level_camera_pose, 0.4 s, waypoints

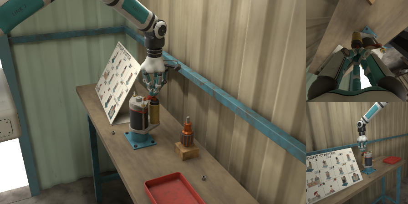R 5 543 1166, -1 100 0, -99 -1 -15, 1, tips 0 -8 147, 9 0 149, 4 10 151, -6 5 147, -11 -5 150. Camera 757, 0 45 89, 100 0 0
R501636541499600500401499485001t500500500i500500500m500500500r500500500l500500500

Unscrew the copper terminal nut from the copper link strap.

R502636542500600500412500453028t500487500i511494498m511510493r493513500l491498496
